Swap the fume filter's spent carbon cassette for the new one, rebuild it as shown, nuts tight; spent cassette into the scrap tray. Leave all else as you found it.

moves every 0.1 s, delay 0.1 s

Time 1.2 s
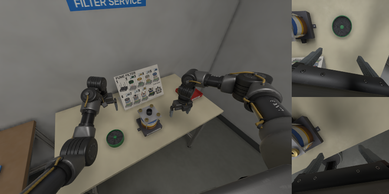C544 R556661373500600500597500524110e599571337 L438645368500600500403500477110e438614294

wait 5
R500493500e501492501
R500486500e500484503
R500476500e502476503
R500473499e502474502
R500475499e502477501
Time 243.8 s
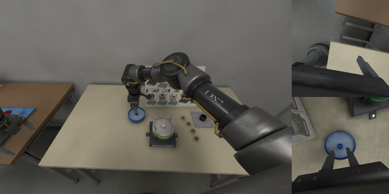C544 R484652375500600500496500400036e527555339 L359631312500600500505500600110e348540257

R500507500
R500504500
R500502500
hold
hold
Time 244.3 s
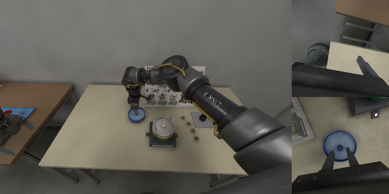C544 R483654375500600500496500400036e527558339 L359631312500600500505500600110e348540257

hold
R501507500
R501515500
R500519500
R500517501
R500511500
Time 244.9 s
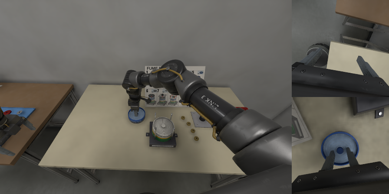C544 R484660375500600500496500400036e525561339 L359631312500600500505500600110e348540257

hold
hold
R500499500500500500476
hold
hold
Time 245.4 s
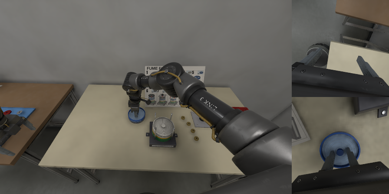C544 R483662375500600500496500400032e525563338 L359631312500600500505500600110e348540257

hold
hold
R501500500
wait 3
R500491500500500500490
R500479500
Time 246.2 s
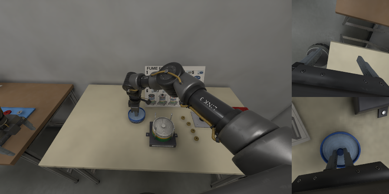C544 R484662375500600500497500400020e525563338 L359631312500600500505500600110e349540257

R501462500
R502451498
R504442496
R507439493
R512440489
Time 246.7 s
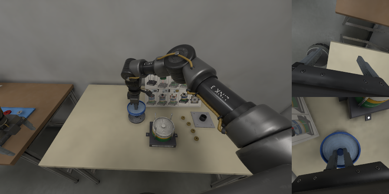C544 R484641375500600501497501400019e530549340 L359631312500600500505500600110e349540257

R517443485
R527453477e540459501
R535465469
R543481462
R546492459
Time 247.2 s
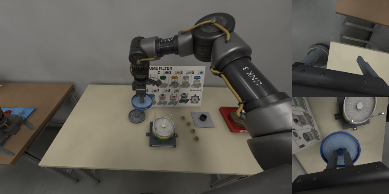C544 R496618364500600501497501400019e547529341 L359631312500600500505500600110e349540257

R548500458
R546501460
R542502463
R536503467
R527506475e524500496
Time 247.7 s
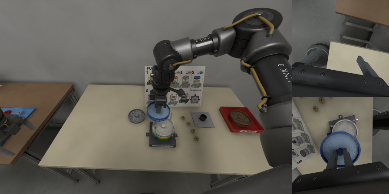C544 R517617345500600501497501400019e572526341 L358631312500600500505500600110e348540257

R518509484
R509509492
R503508497
R501506499
R501505499
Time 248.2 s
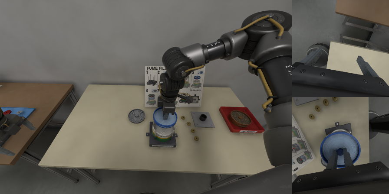C544 R524621339500600500496500400019e580527340 L359630312500600500505500600110e348540256

hold
hold
hold
R500506501
R500512501
R500516501
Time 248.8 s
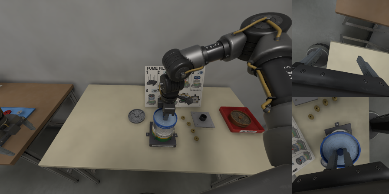C544 R524622339500600500496500400019e579529341 L359630312500600500505500600110e348540257

R500515500
R500515500
R500514500
R500509500
hold
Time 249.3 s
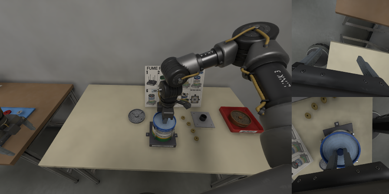C544 R524630340500600500497500400019e578534342 L359630312500600500505500600110e348540257

hold
hold
R500506499
R500513500
R500516500
R501513500
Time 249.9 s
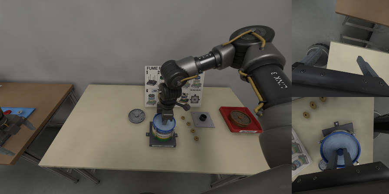C544 R524633340500600500496500400019e578537343 L359630312500600500505500600110e348540257

R501509500
R500507500
R500504500
R500503500
hold
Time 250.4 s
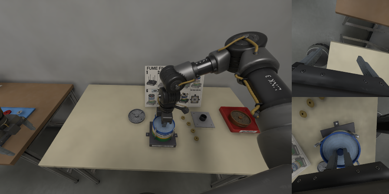C544 R524638340500600500497500400019e577540344 L359630312500600500505500600110e348540257

R500501500500501500517
hold
hold
hold
hold
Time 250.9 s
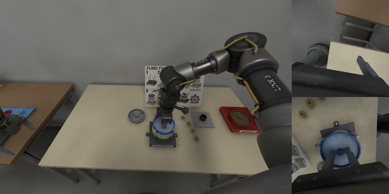C544 R524638340500600500496500400036e577541343 L359631312500600500505500600110e348540256

R500500499
hold
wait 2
R500491500
R500481500
R500471500
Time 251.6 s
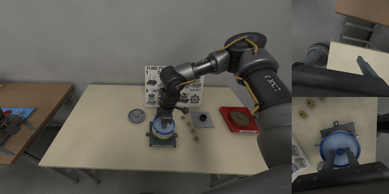C544 R524637340500600500496500400036e577540343 L359630312500600500505500600110e348540256

R499469501e502473494
R492471507e497477496
R484476515e488482498
R471485525500500500500e474490501
R462493534
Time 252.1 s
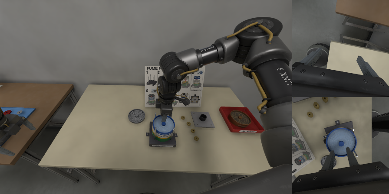C544 R521624342500600500496500400036e576530342 L358630313500600500505500600110e348540257

R455498539
R454500541
R455505540
R456512539
R460525536
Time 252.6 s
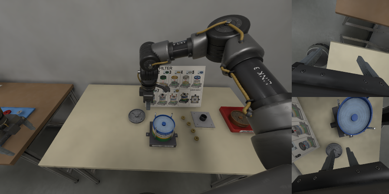C544 R501622360500600499496500400036e555531343 L359630312500600500505500600110e349540256

R465537531
R474549523
R482555517
R490554510
R495547506
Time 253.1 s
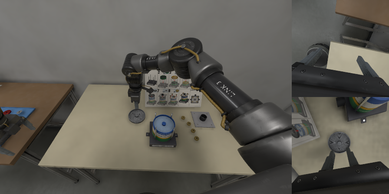C544 R485640374500600499496499400036e532547341 L359630312500600500505500600110e349540256

R498536503
R500526501
R500516500
R500511500
R500507500
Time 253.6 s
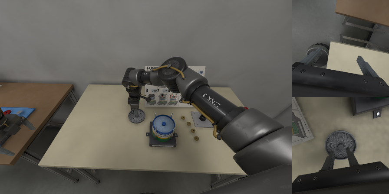C544 R484657375500600500496500400036e526559339 L359630312500600500505500600110e349540256

R501504500
R501502500
hold
hold
hold
R500508499
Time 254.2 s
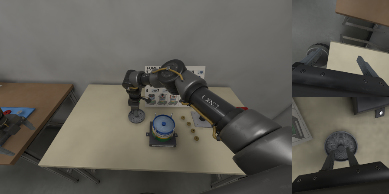C544 R484659376500600500496500400036e526561339 L359630312500600500505500600110e349540257

R500516498
R500520498
R500517500
R500511500
R500505500
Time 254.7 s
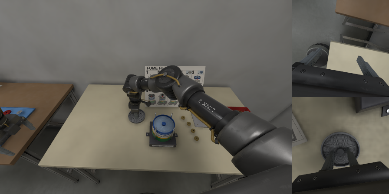C544 R484666375500600500496500400036e524566337 L359630312500600500505500600110e349540256

hold
R500500500500500500476
hold
hold
hold
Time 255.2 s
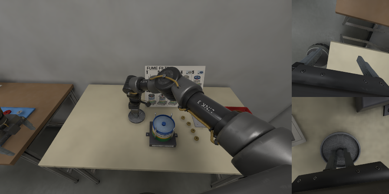C544 R483666375500600500496500400021e523567337 L359630312500600500505500600110e349540257

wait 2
R501491500
R501479499
R501461500
R502449498
R504440497
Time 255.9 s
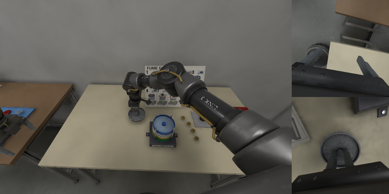C544 R484659375500600500496500400020e526561339 L359630312500600500505500600110e349540256

R506437494
R510437491
R515440487
R524448479
R532458472
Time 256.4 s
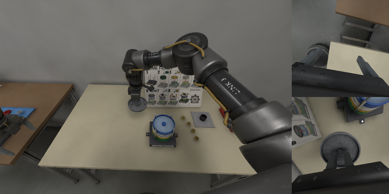C544 R487630372500600501496501400020e537539341 L359630312500600500505500600110e349540257

R541474464e553471501
R546488460e555479500
R549498457499499500500e555488499
R548501458e553496498
R544502460499500500500e547498496
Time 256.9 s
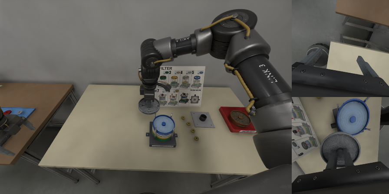C544 R506619355500600501496501400020e562527342 L359631312500600500505500600110e348540257

R539503465e539500495
R529506473e526501496
R520508482e517503498
R510509491e508507501
R504509496e503507502
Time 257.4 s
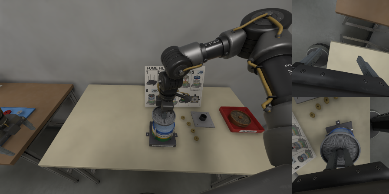C544 R522620340500600501496501400020e578526340 L358630312500600500505500600110e348540257

R501507499
R501505499
R500502500
hold
hold
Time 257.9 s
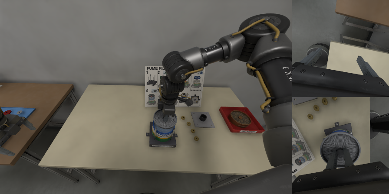C544 R524624339500600500496500400020e579529341 L359631312500600500505500600110e348540257

hold
R500505500
R500511500
R500515500
R500516500
R500515500
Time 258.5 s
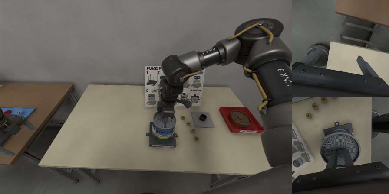C544 R524628340500600500496500400020e579532341 L359631312500600500505500600110e348540257

R501514500
hold
R500503500
hold
hold
hold
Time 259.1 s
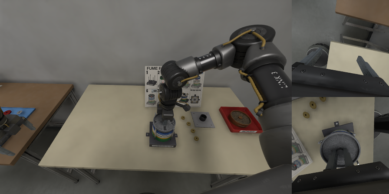C544 R524632340500600500496500400020e578536343 L359631312500600500505500600110e348540257

R500503500
R500506500
R501507500
R500505500
hold
R500502499500500500516
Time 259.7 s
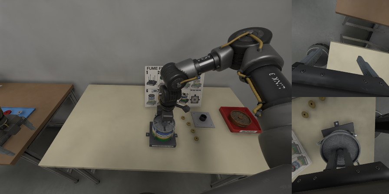C544 R524635340500600500496500400020e578537343 L359631312500600500505500600110e348540257

hold
R500501500
hold
hold
hold
R500495500
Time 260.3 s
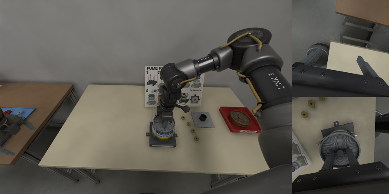C544 R524635340500600500496500400036e578538343 L359631312500600500505500600110e348540257

R500489500
R500480500
R503476501500500500520
R518474507
R535477513e536482486
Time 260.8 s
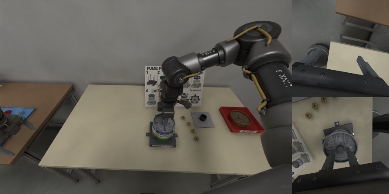C544 R525627340500600500496500400042e579533342 L359631312500600500505500600110e349540257

R550485519
R556494521
R558499522
R558501523
R557503523
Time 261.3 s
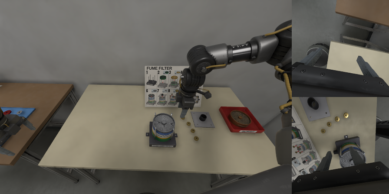C544 R549622349499600500496500400056e600530334 L358630312500600500505500600110e348540256

R557505523e537506479
R557508522e531507481
R556512522e527509483
R555519521
R552526520
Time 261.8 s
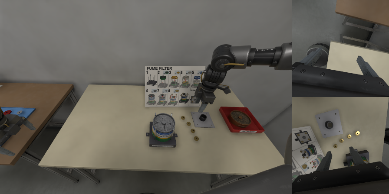C544 R576626360499600500496500400056e618534324 L358631312500600500505500600110e348540257

R545535518
R538542516e507527499
R526545511501501499500e503529502
R517543507e501529503
R507534504e499526503
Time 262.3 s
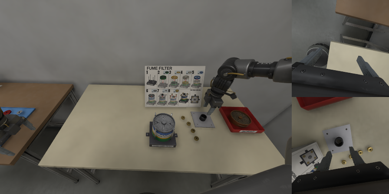C544 R595644368500600500496500400056e624545322 L358630312500600500505500600110e348540256

R503525502
R500516500
R499510500
R499506500
R500504500
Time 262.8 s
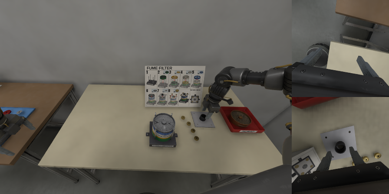C544 R597654368500600500495500400056e623553323 L359630312500600500505500600110e348540256

hold
hold
hold
R500510499
R500520499
R500526500
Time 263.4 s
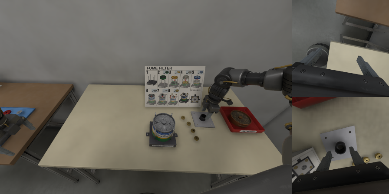C544 R597655369500600500495500400056e623554323 L359630312500600500505500600110e348540257

R499524501
R500515500
R500506499
hold
R500500499500500500474
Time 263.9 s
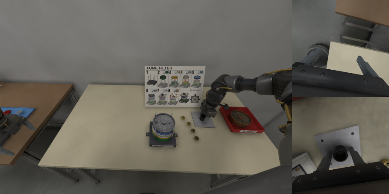C544 R597665368500600500495500400056e621559325 L359630312500600500505500600110e348540256

R500500500
hold
hold
hold
hold
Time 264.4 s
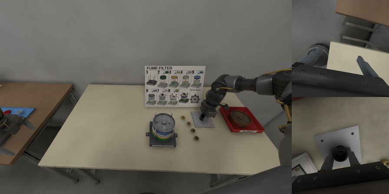C544 R596665368500600500495500400039e621559325 L359630312500600500505500600110e348540256

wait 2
R500490500
R500479500
R499462500
R497449498
R492441497
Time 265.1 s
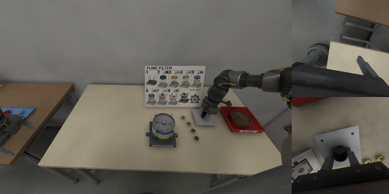C544 R596655368500600500495500400039e622555323 L358630312500600500505500600110e348540256

R488440495
R481442493
R474446490e497467498
R465452486499499500500e489464503
R458458483e484465506
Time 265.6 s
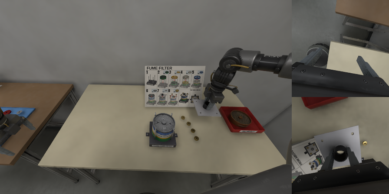C544 R588628365500600501495501400039e625542320 L358630312500600500505500600110e348540256

R451469480e478470510
R445479479e475476513
R443489477e471484517
R442495476e468489519
R442498476e463492521
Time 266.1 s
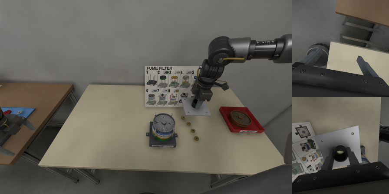C544 R564617355501600500496500400039e615529325 L359631312500600500505500600110e348540257

R441499476e458493521
R441499477e455495521
R443499477e453495519
R449500479e455496516
R457502482e459497512
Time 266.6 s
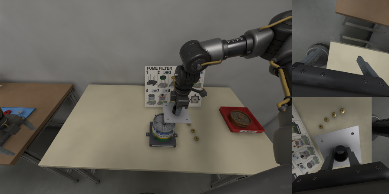C544 R536617344500600500496500400039e594526335 L359631312500600500505500600110e349540256

R469505487e470502509
R480507492e480503506
R490508495
R496507498
R499505499
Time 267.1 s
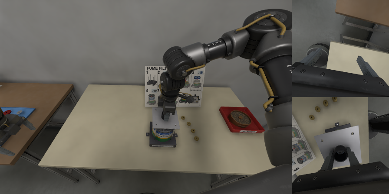C544 R524620339500600500496500400039e580526340 L359631312500600500505500600110e349540256

R500503500
hold
R501500500
hold
hold
hold
